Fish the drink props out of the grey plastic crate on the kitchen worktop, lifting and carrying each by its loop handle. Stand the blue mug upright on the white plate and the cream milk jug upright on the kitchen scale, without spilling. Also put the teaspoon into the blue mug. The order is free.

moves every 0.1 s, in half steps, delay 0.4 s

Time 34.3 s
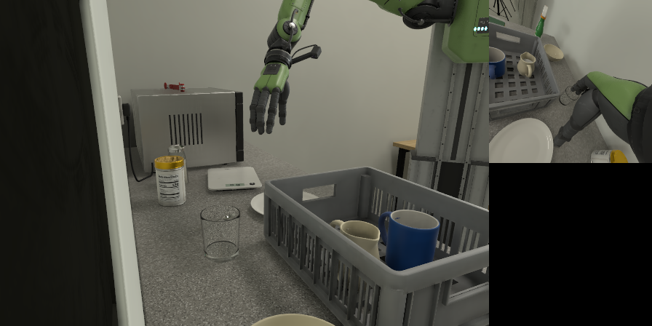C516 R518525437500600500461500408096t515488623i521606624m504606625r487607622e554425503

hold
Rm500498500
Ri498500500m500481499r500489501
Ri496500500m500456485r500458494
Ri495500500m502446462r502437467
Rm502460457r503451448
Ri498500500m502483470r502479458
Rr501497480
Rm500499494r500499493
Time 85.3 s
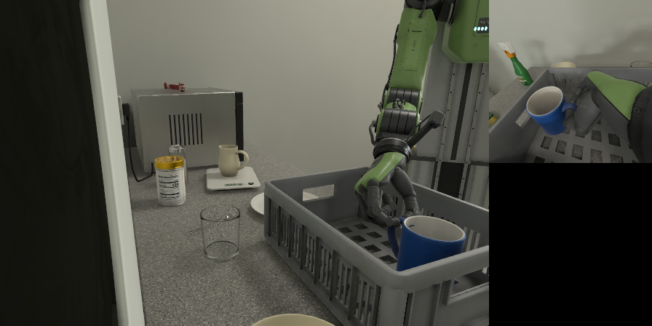C516 R564557371522576439406499465002t517534607i518557608m507545563r491535600e608520477

Rr499500503
R504498499r500501504
hold
hold
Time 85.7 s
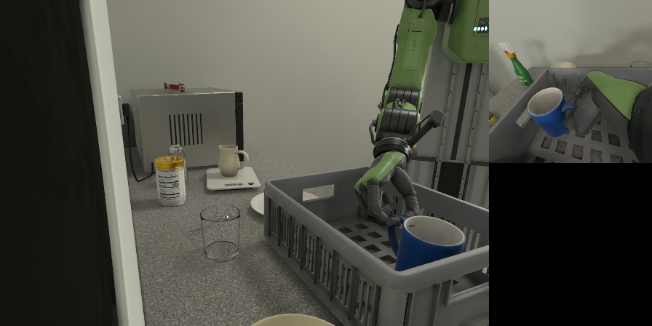C516 R564557371522576439406499465002t518533607i518557608m507545563r490534598e608520477

hold
R502480503496500501500
R504462505493500501500
R504446505491500502500
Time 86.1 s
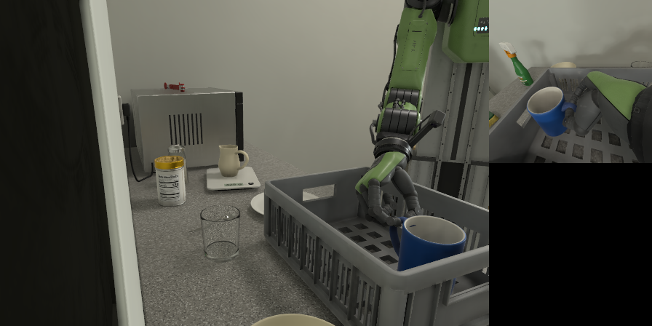C516 R564557371522576439406500465002t518533607i518557608m507545563r490533600e608520477

R505438506491500502500
R499426511492502503500
R493418521494504502500
R480416539497510500500
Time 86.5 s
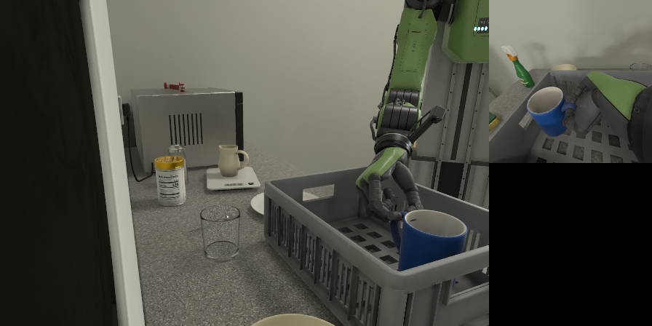C516 R565552371522574437406498466002t518533607i518557608m507545563r490533601e608521478

R467424559499514498500
R458446579499518498500
R454470594500520500500
R455488601500522500500
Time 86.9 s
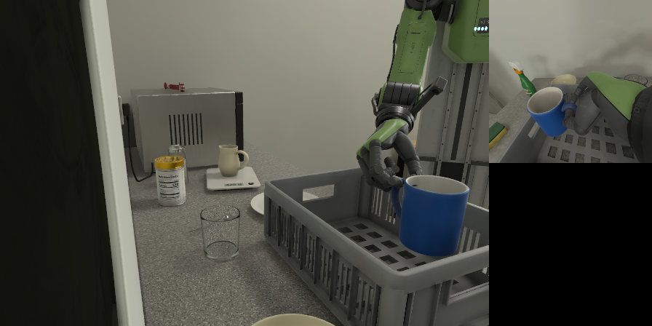C516 R562535376518572433405495469002t518533607i518557608m507545563r490533601e606522482

R456496603500522500500
R457500604500522500500
R460502605500522500500
R461502606499524498500
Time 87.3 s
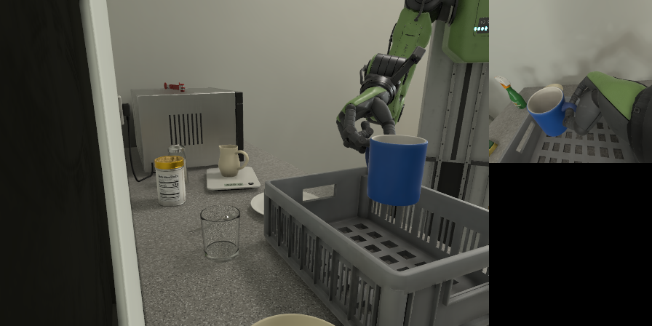C516 R554527391510572431402495481002t518533607i518557608m507545563r490533601e598524495

R461502609499524498500
R463500608500524500500
R463502608498522501500
R460510605497518502500
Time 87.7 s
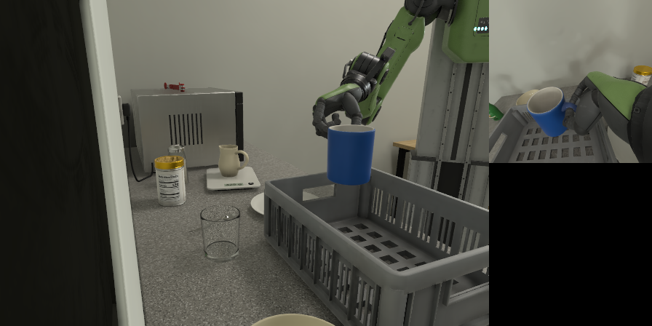C516 R545528413499572431400495497002t518533607i518557608m507545563r490533601e589523516

R458524599
R459540578497492502500
R462552555498474501500
R470556539502464499500
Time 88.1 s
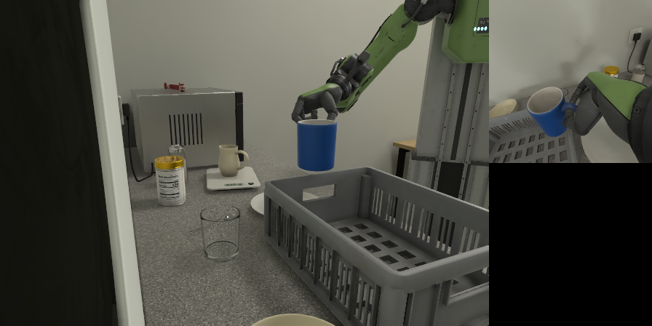C516 R536528435487571431401495513002t518533607i518557608m507545563r490533601e578511540

R476554531503462498500
R483556531502462499500
R488560540502462499500
R495562549502468499500
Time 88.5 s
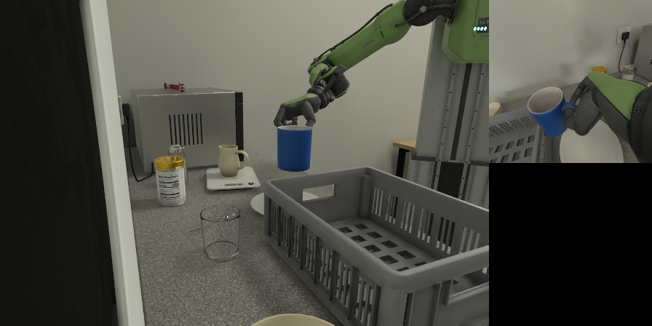C516 R528537450493571430400494504002t518533607i518557608m507545563r490533601e568489555

R499560551500474500500
R506556546500484500500
R508548537498492501500
R508540524497500500500
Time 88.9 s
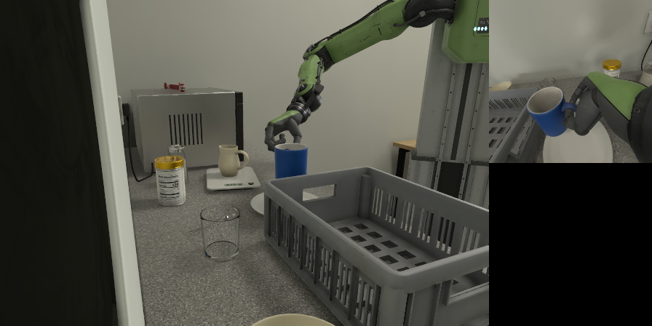C516 R525552459514572432403495475002t518533607i518557608m507545563r490533601e567485558

R507534512499504498500
R507528505500506500500
R503520500500506500500
R502512499498506501500
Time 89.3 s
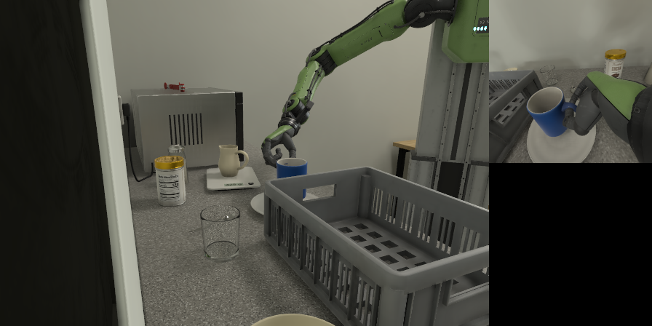C516 R527562467519572433406495468002t518533607i518557608m507545563r490533601e573491560

R503510500
R503506500500502500500
R502502499
hold
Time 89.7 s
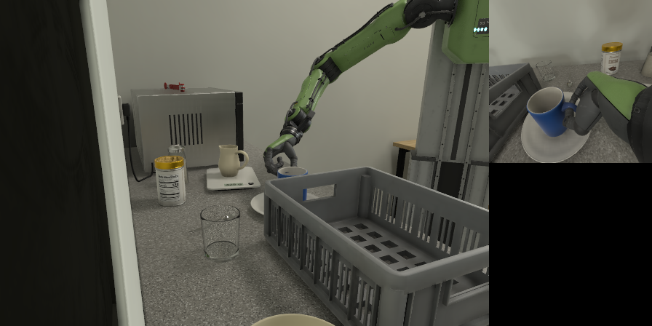C516 R527567468517572433404495471002t518533607i518557608m507545563r490533601e576496560

hold
R501500502r501501499
R501500502500500500500t501507499i501494501m500500501
Rt502496511i498511515m500499503r500500496
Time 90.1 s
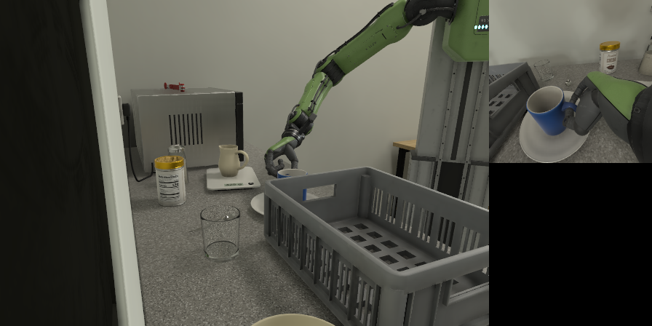C516 R528568468515572432404495472002t518533607i518557608m507545563r490534601e577497560

R500500500t499473518i496535517m500500506r500500481
Rt498458514i497546509m500501507r500503472
Rt498465506m500500506r500505476
Rt498479499m500500505
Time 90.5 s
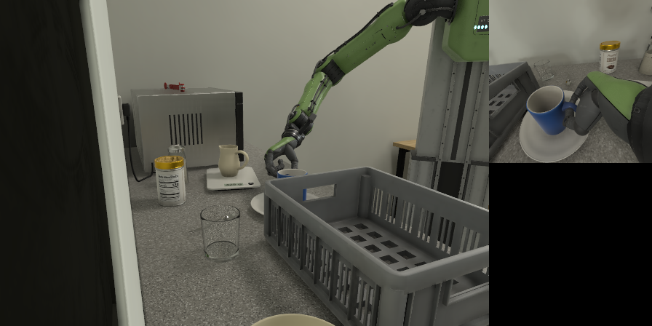C516 R528568468516572432404495472003t519534610i518559615m507544564r490534599e577497560

Rt498492498i501504499m500499504
Rr500502497
R500496500t499507501i500496501
R498484507500496497500t499516501i499489501
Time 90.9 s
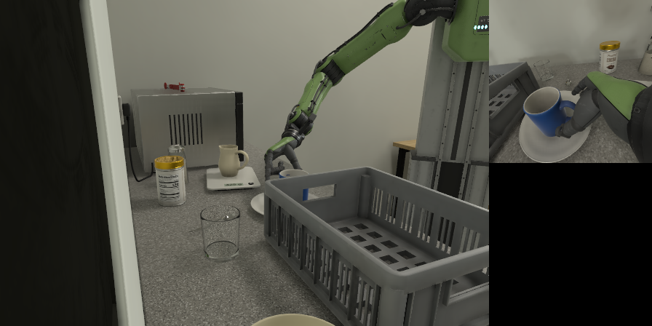C516 R528568468516572433404495472066t517493625i515603624m507544571r490538570e577497560

R495470514502494493500i499488501
R491458512501490492500t500511500i500487500
R487450500500490490500t500512500i500488500
R479438476494492492500t500514500i500488500
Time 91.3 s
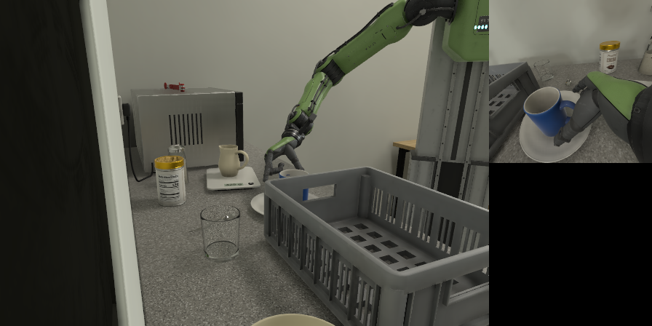C516 R528567468517572433404496472060t515497625i515599625m507543574r490540566e576495560

R471428454489498496500t500505500
R459424441486506501500t501510499i501489499m500500499r500500499
R452428439485516507500t500500499i500497500m499500500r499500500
R448442444487524513500t500502500i500498500r499500500
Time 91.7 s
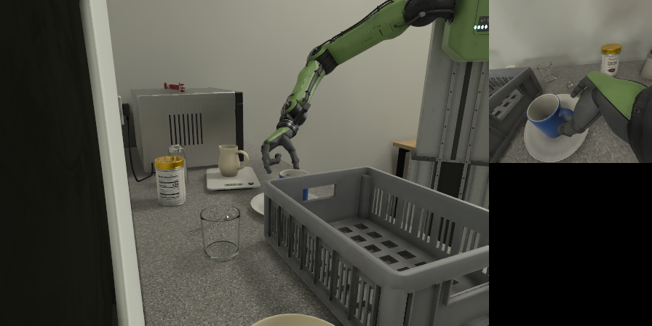C516 R526558469524571434406501466039t515511625i515585625m507543574r490540566e568482560

R447458452492530519500t500512498i501486498m500500499r500500499
R449474461499532521500t500501500i500499500m501500500r501500500
R450482465505534519500
R454488467508536514500t500494501m500500501r500500501
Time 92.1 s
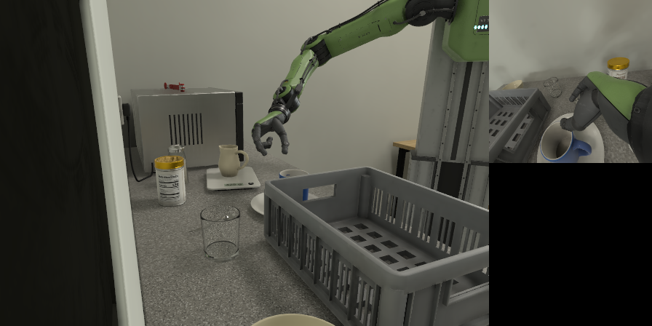C516 R515542456516564425403494475027t515518624i515576625m506543574r489540566e564481555

R455488469510536510500
R458488469514536505500
R462486471517536499500
R466486473519534495500
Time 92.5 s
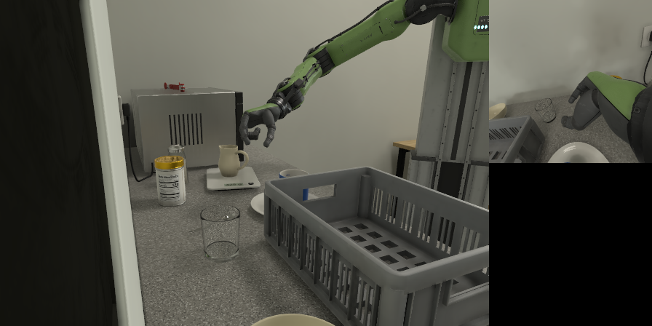C516 R505538450492566425402483495023t515520624i515574625m507543574r490540566e568494548

R470484478520532490500
R475482481520530484500
R480480485521526481500
R487480487518522481500
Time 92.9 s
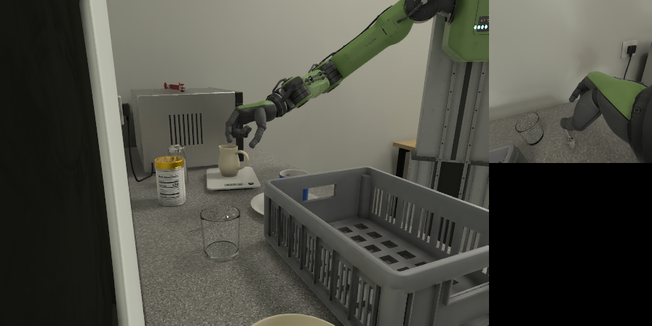C516 R496536444472574439404480520026t515519624i515575625m506543574r490540566e570504532

R491482492515520480500
R496484495512516483500
R499488498507510487500
R500494500504506492500
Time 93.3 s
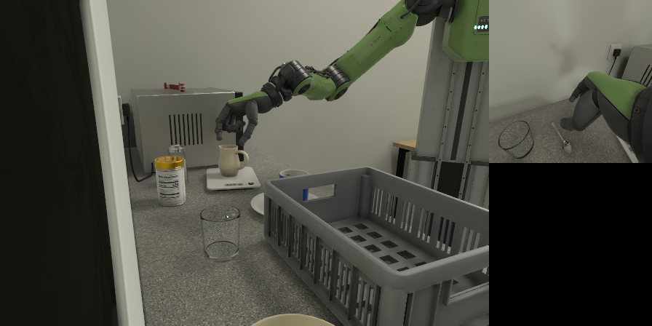C516 R491532440472585455407489536026t515519624i515575625m506543574r490540566e570505514

R500496500
hold
hold
hold
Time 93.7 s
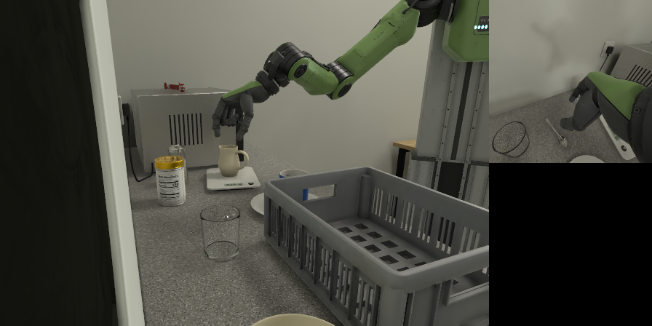C516 R491531440477590462410495543026t515519624i515575625m506543574r490540566e569503506

hold
R498500501
hold
R498500501
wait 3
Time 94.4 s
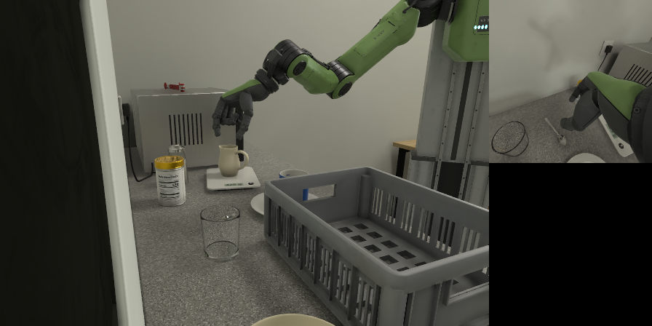C516 R491530440478590463410496543026t515519624i515575625m506543574r490540566e569503506

R500506500e500506500
R500516500e500518500
R500530500e500532500
R502542499e500542500
R500552500e501546502
R500556500e503546500
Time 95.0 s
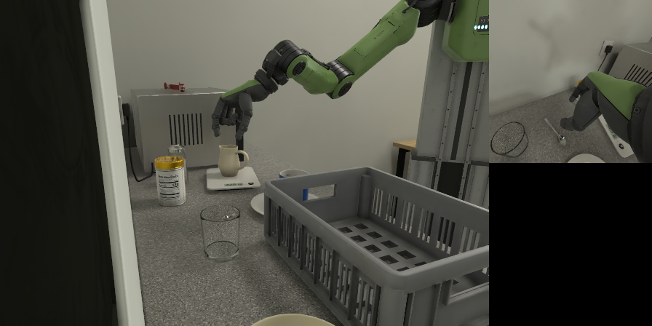C516 R491531440478590463410496543026t515519624i515575625m506543574r490540566e569504506

R500548500e501544502
R502542499e500544500
R502542499501500502500e500544500
R502546499e500546500
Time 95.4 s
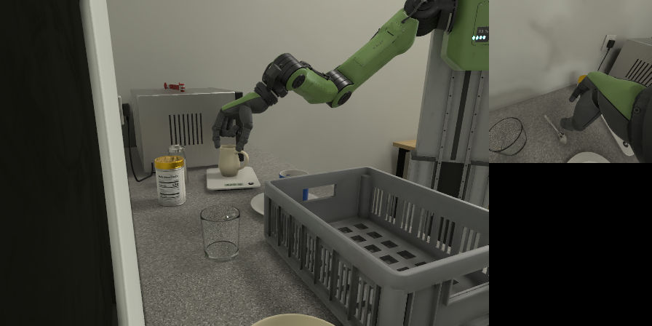C516 R491541440478590463410496543026t515519624i515575625m506543574r490540566e569513506

R500546500e500546500
R500546500e500546500
R500546500e500546500
R502546499e500546500
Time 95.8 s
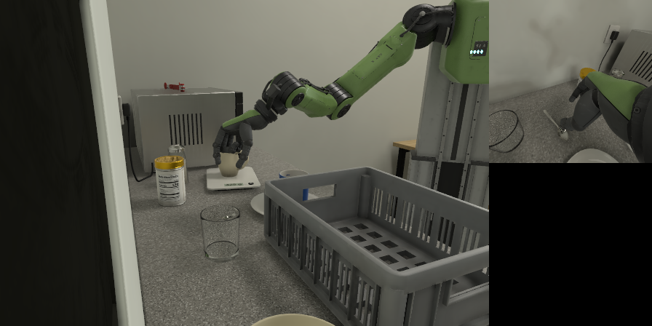C516 R491550440478590463410496543026t515519624i515575625m506543574r490540566e569523506

R500548497e502546499
R500546497e500546500
R500542500e500546500
R500532500e497542500
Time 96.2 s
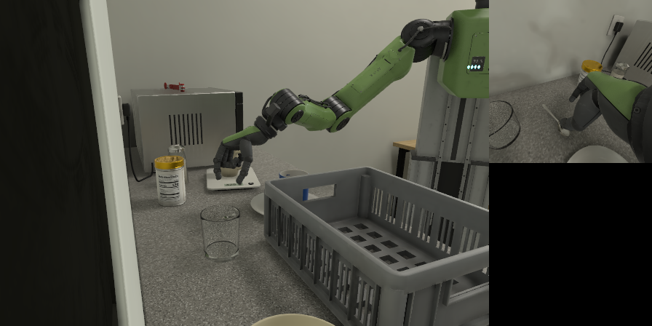C516 R491560440478590463410496543026t515519624i515575625m506543574r490540566e569533506

R500522500e499528498
hold
hold
R503502500500500500500t500499500i500501500
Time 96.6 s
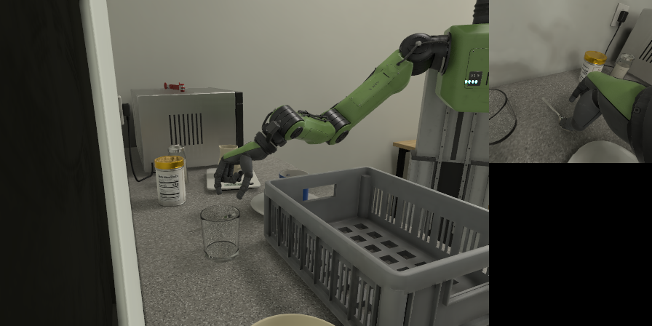C516 R491569440478590463410495543026t515519624i515575625m506543574r490540566e569542506

R501520502502500499500t500498500i500502500
R501536502502498496500
R501544502502498496500
R501540502
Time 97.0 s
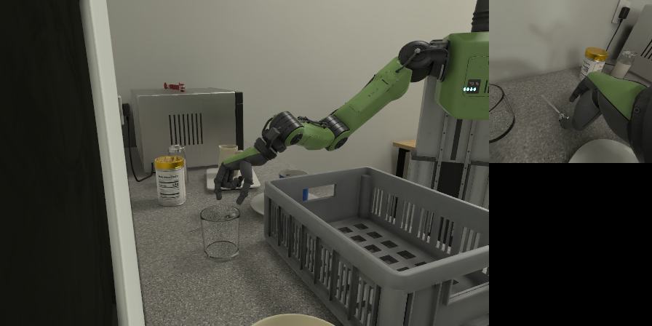C516 R491571440478590463410495543026t515519624i515575625m506543574r490540566e569544506

R501530502500500497500
R501520502
R502512499
R500512500500500500500
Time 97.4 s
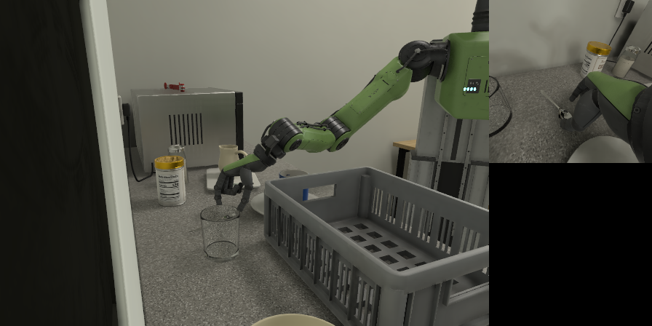C516 R491579440480591463409497542028t515517624i515577625m506543574r490540566e570545505

hold
hold
hold
Rt500505500i500496500
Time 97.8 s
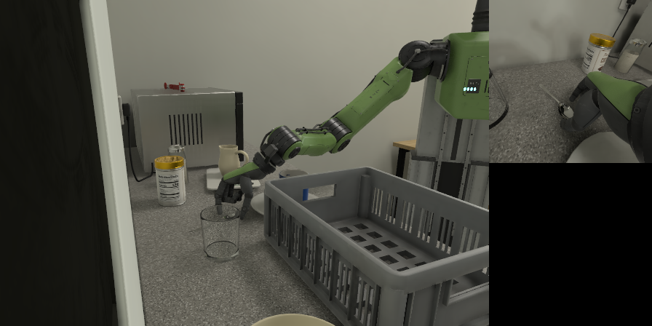C516 R491582440481591463409498542028t515517624i515577625m506543574r490540566e571546505

hold
Rt500505500i500496500
Rt500504500i500496500
Rt500504500i500496500
Ri500496500
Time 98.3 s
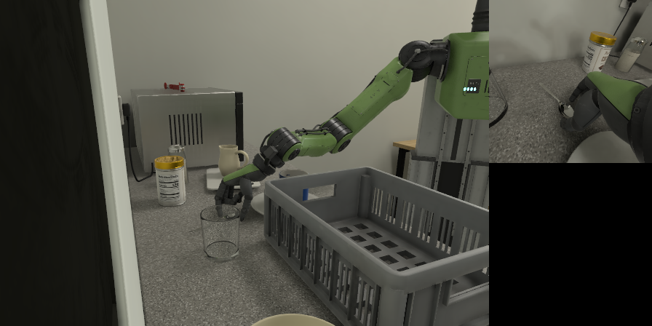C516 R491583440481591463409498542024t515520624i515574625m506543574r490540566e571546505

Rt500504500i500496500
Rt500504500i500496500
Ri500496500
Ri500498500
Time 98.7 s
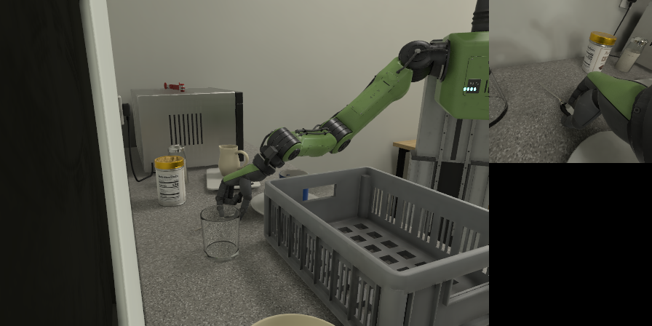C516 R491583440481591463409498542017t516524624i515569625m506543574r490540566e571546505

R500502500500500500500t500505499i501495499m500500498r500500498
Rt500506498i501494498m500500497r500500497
R502504499t500507498i501493498m500500497r500500497
Ri500495499m500500497r500500497
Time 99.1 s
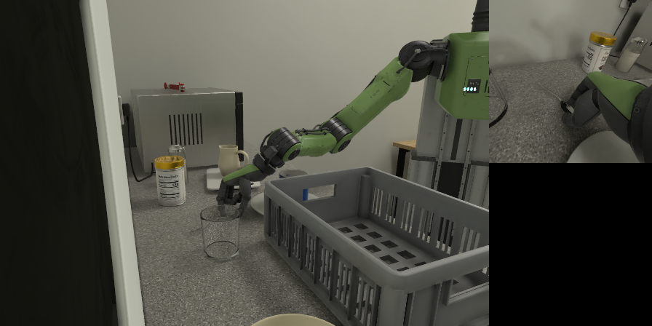C516 R491583440481591463409498542012t516527624i515566625m506543574r490540566e571546505

R500502500m500500497r500500497
R499502498t499499501i499501501m500500497r500500497
Rm500500497r500501498
Rt500501500i500499500r500501498
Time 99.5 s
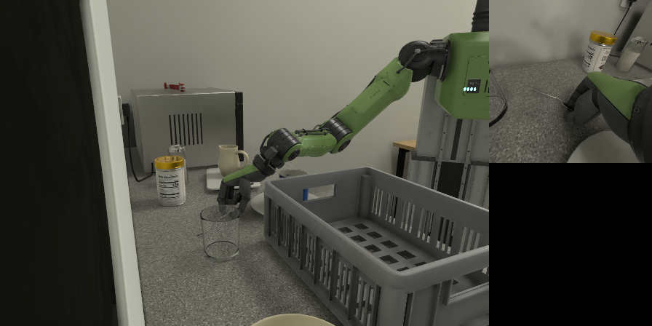C516 R491583440482591463409498542002t516534622i517559624m507543571r490540563e571546505

R500500500t500503500i500496499m500501498
Rm500501498r500501498
Rm500501498
Rt500502500i500497500r500501499
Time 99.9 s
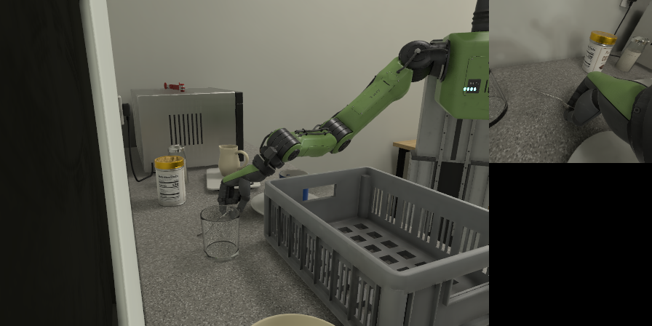C516 R491583440482591463409499542001t515535623i516560624m507543567r490541560e571546505

Rm500500499r500501499
Ri500498500
Rt500503499i500497499
hold
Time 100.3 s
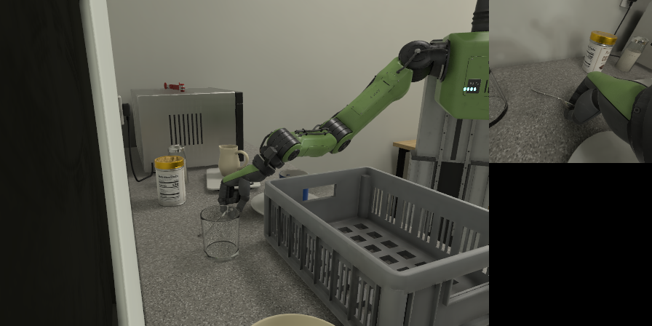C516 R491583440482591463409498542000t516537623i516556624m507545565r490542558e571546505

Rt500504499i500496499
Ri501496499
hold
hold
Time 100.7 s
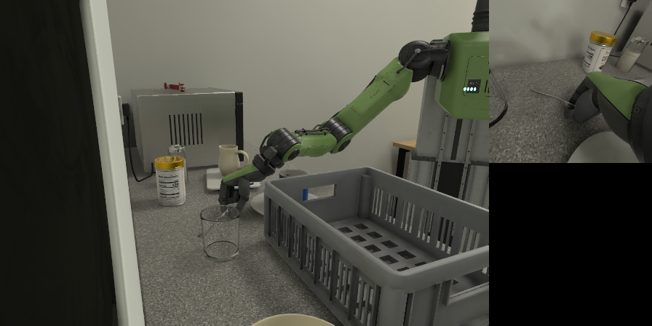C516 R491583440482591463409498542000t516538623i516556624m507544564r490543557e571546505

hold
hold
Rt501507498i501493498m500500499
Rt501509497i501492497r500500499
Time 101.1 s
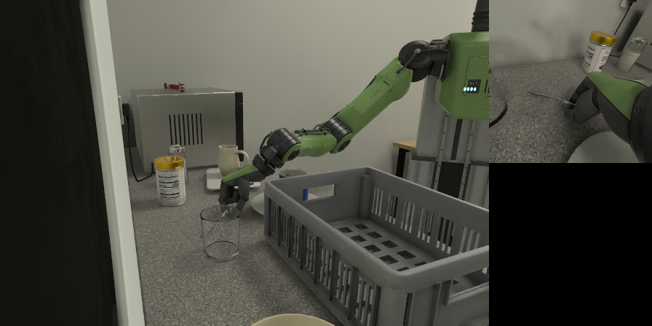C516 R491583440482591463409498542000t516539623i517555624m507544564r490543557e571546505

Ri501491497
Rm500501499
hold
hold
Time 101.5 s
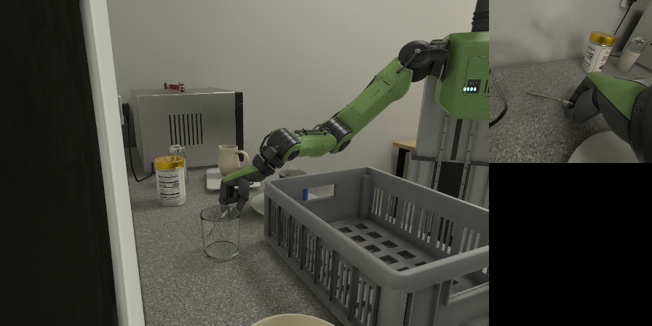C516 R491583440482591463409498542000t516540623i517554624m507544563r490543556e571546505

R500496500
R500484500e500482500
R499466498e500464500
R502450499e499454498
R503446500e498454501
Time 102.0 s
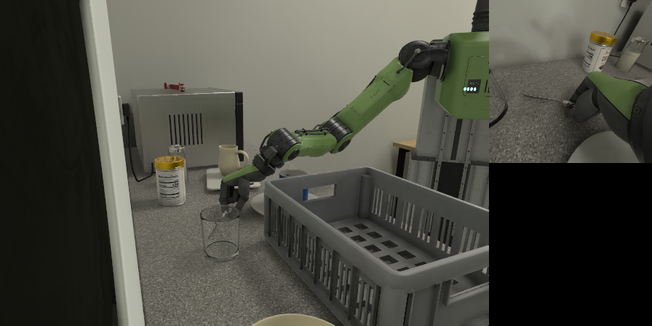C516 R491583440482591463409498542000t516540623i516554624m507545563r490543556e571546505

R501448502e498454501
R498458501e500456500
R500476500e502466499
hold
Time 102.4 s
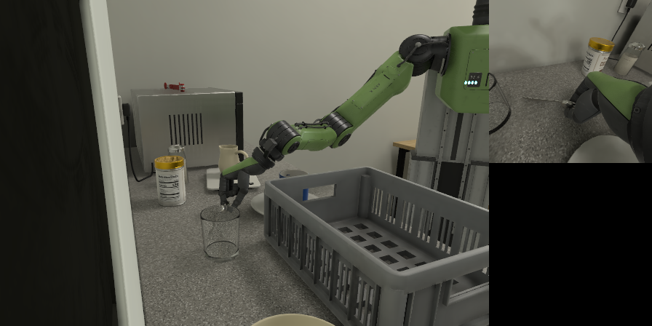C516 R491575440482591463409498542000t515540623i516554624m507545563r490543556e570538505

R502500499
hold
hold
hold
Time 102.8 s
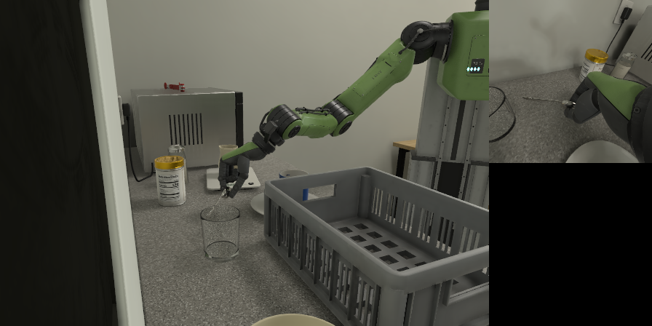C516 R491568440482591463409499542000t515540623i516554624m507545563r490543556e571531505

R498486501504496502500
R497474502510492503500
R495460504515486503500
R495452504519484505500
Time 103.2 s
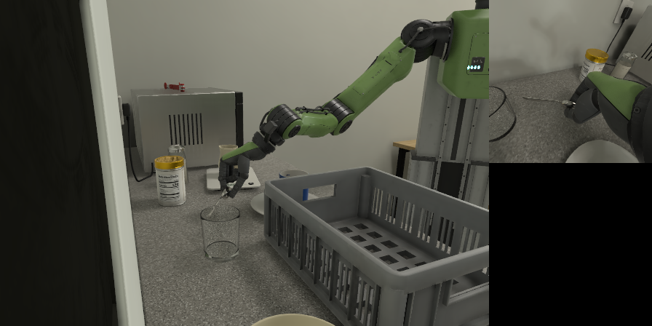C516 R491568440482591463409499542000t515540623i516554624m507545563r490543556e571531505

R494442505522480506500
R492436503525478506500
R494428505528476506500
R498424504528474506500
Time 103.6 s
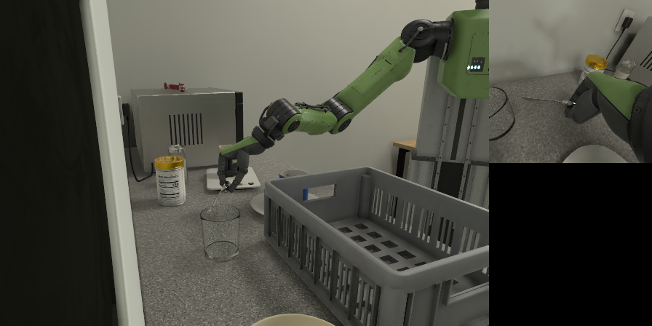C516 R490563441482593469407493535000t515540623i516554624m507545563r490543556e569529505

R501426504528474506500
R501428504528474506500
R504430505529474505500
R508438504529474505500
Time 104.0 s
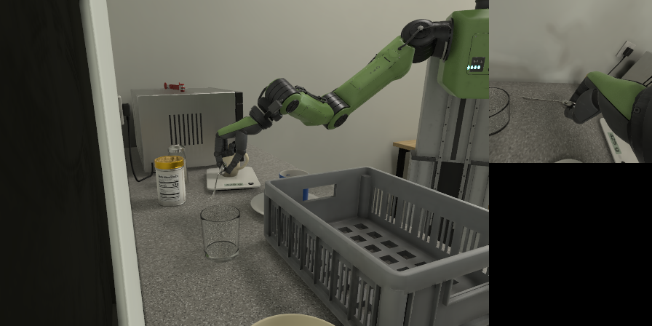C516 R489547443481597486403483515000t515540623i516554624m507545563r490543556e565524503

R510446503528474503500
R511454504530474502500
R512462503530474502500
R515468503528474501500
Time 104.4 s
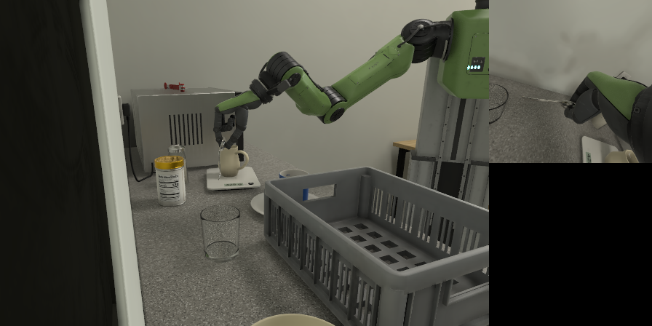C516 R489534444479598500402479495000t515540623i516554624m507545563r490543556e563520502

R516474500530474499500
R517478499529474498500
R519482498529474498500
R519484498529474498500t502507498i502491496
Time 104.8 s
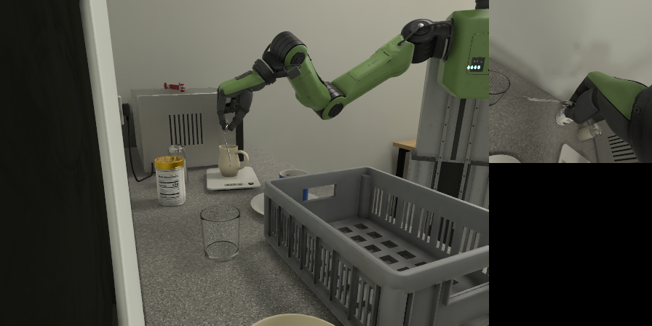C516 R491525445475596516406480472000t515540623i516554624m507545563r490543556e562517500

R519488498529472495500
R520490497529472495500
R522492496528472496500
R522494496526472495500
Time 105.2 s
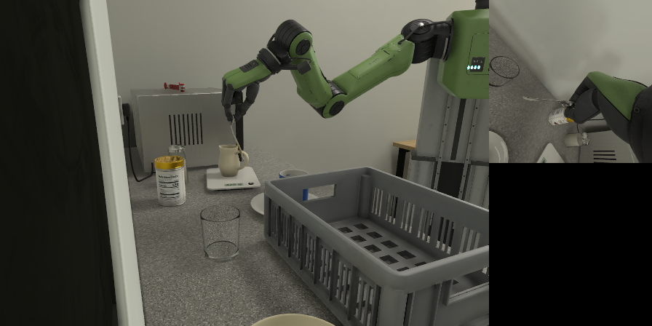C516 R495521446472591531413489452000t515540623i516554624m507545563r490543556e562516497

R523498494526474495500
R525502496527472492500
R526506495527472492500
R526510495525474493500
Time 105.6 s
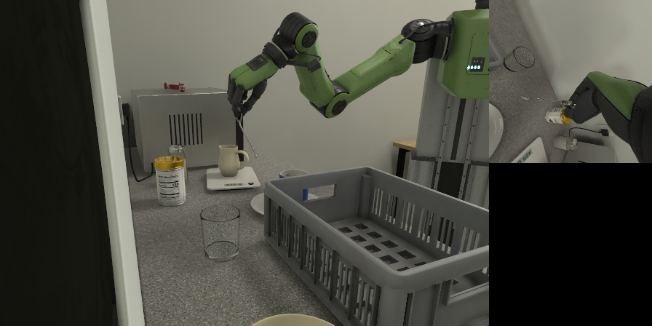C516 R498519446467584542424503435000t516539623i517554624m507545563r490543556e563516493

R525516493522476493500
R525522496521478491500
R523526497518482491500
R522528498515486493500
